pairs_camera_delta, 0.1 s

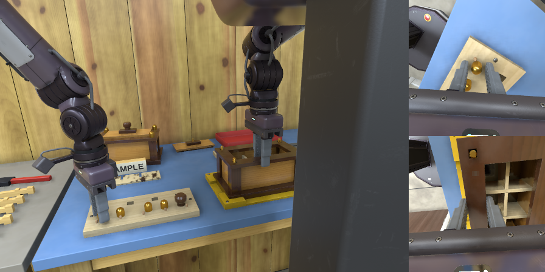R 145 58 649, 4 95 30, -26 -28 92, 29. L -229 170 565, 4 96 29, -66 -19 72, 27. Base. Camera 351, -4 -96 -29

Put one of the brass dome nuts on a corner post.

R: position x=+0 y=+2 z=+1 rotation rx=+0.0 ry=-0.1 rz=+0.4 grip=+19 | L: position x=+0 y=+0 z=+0 rotation rx=+0.0 ry=+0.5 rz=+0.1 grip=-27 | base forward=+0 left=+0 turn_left=+0.0
